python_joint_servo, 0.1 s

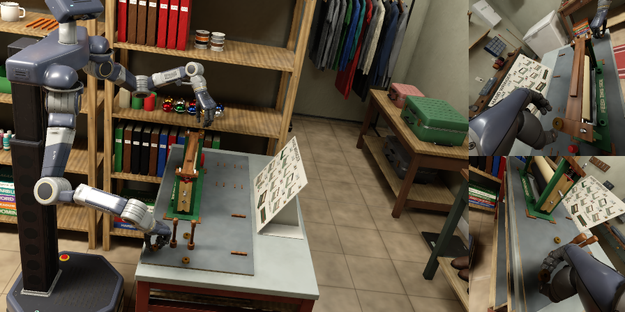R joints 80 31 -64 76 63 -78 -73, 438 -353 39, 0 0 -100, 64 77 0, 20, tips 15 29 124, 24 64 126, 6 64 125, -10 40 62, -21 39 56. L joints 52 62 -56 86 74 -85 -31, 540 246 277, 1 2 -100, -65 76 1, 35, tips 15 -21 124, 23 -72 125, 7 -72 125, -10 -40 66, -21 -39 60. Torso joints 667. Base. Camera 584 -1648 1114, 6 89 -46, 99 1 14
right.servo_j([1.390, 0.544, -1.109, 1.320, 1.097, -1.366, -1.279])
right.gripper.move(0.020)
right.move_thumb(0.015, 0.029, 0.124)
right.move_index(0.024, 0.064, 0.126)
right.move_middle(0.006, 0.064, 0.125)
right.move_ring(-0.010, 0.040, 0.062)
right.move_little(-0.021, 0.039, 0.056)
left.servo_j([0.912, 1.083, -0.971, 1.493, 1.293, -1.491, -0.533])
left.gripper.move(0.035)
left.move_thumb(0.015, -0.021, 0.124)
left.move_index(0.023, -0.072, 0.125)
left.move_middle(0.007, -0.072, 0.125)
left.move_ring(-0.010, -0.040, 0.066)
left.move_little(-0.021, -0.039, 0.060)
torso.move(0.667)
base.move(0.000, 0.000, 0.000)

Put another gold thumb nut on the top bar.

right.servo_j([1.394, 0.570, -1.090, 1.399, 1.105, -1.431, -1.210])
right.gripper.move(0.005)
right.move_thumb(0.016, 0.040, 0.121)
right.move_index(0.023, 0.056, 0.124)
right.move_middle(0.006, 0.058, 0.123)
right.move_ring(-0.010, 0.040, 0.060)
right.move_little(-0.021, 0.039, 0.054)
left.gripper.move(0.036)
left.move_thumb(0.016, -0.021, 0.124)
